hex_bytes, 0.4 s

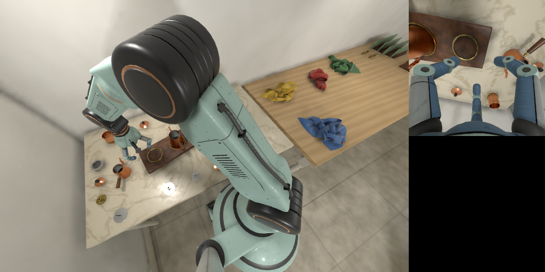R -300 565 271, 1 100 0, -97 1 -25, 71, tips 0 -43 146, 38 22 146, -38 22 146. Base. Camera 701, 0 86 51, 100 0 0

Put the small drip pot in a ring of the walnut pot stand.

971C658AC8067F796B7EF800800800800800800800800800800800800
